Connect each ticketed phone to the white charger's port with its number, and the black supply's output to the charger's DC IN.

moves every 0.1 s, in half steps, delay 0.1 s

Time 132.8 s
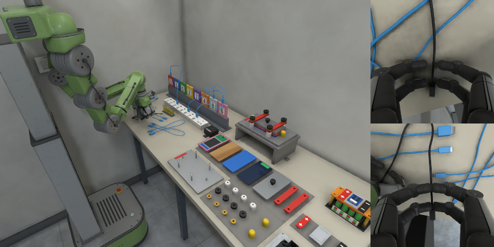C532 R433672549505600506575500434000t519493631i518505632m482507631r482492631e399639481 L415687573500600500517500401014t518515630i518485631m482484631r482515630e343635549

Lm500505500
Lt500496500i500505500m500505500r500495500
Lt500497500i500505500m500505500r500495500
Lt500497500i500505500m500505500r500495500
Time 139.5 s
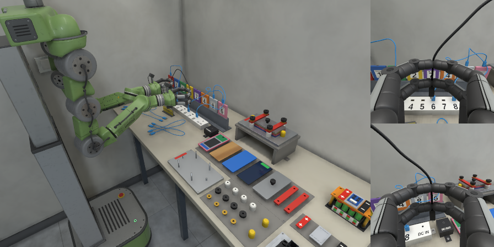C532 R501624519594502535535501406000t519493631i518505632m482507631r482492631e389640444 L475624558584503555555501416000t518507632i518494632m482493631r482508631e347639534

B498464500
B498453500
B498446500
B498446500
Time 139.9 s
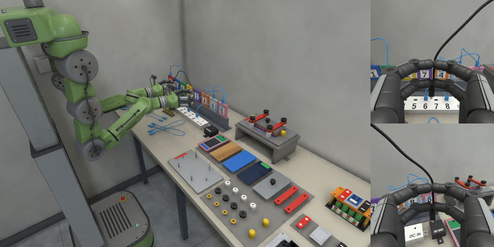C532 R506624510594502535535501406000t519493631i518505632m482507631r482492631e396640433 L480624549584503555555500416000t518507632i518494632m482493631r482508631e354639523

B498451500
B499462500
B500476500
hold
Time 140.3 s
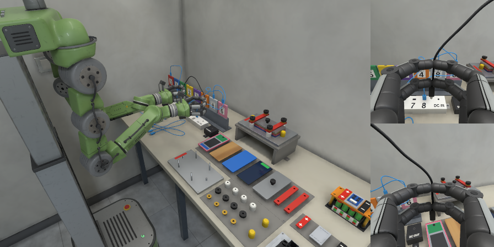C532 R519625490594502535535502406000t519493631i518505632m482507631r482492631e407640416 L493624530584503555555501416000t518507632i518494632m482493631r482508631e365639506

hold
hold
hold
hold
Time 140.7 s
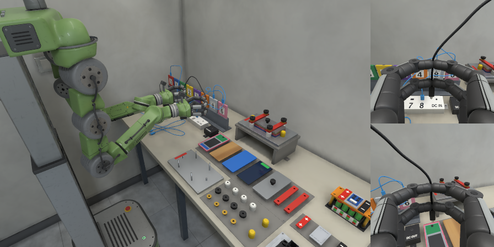C532 R519624491594502535535501406000t519493631i518505632m482507631r482492631e408640414 L493624530584503555555500416000t518507632i518494632m482493631r482508631e366639504

hold
hold
hold
hold
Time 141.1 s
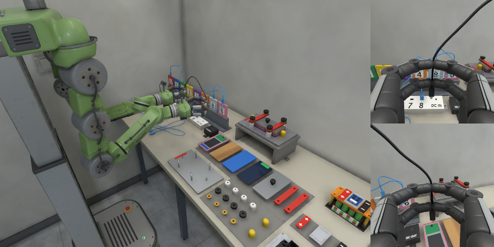C532 R519624490594502535535501406000t519493631i518505632m482507631r482492631e408640414 L493624529584503555555501416000t518507632i518494632m482493631r482508631e366639504

hold
hold
hold
L499504504500510500500
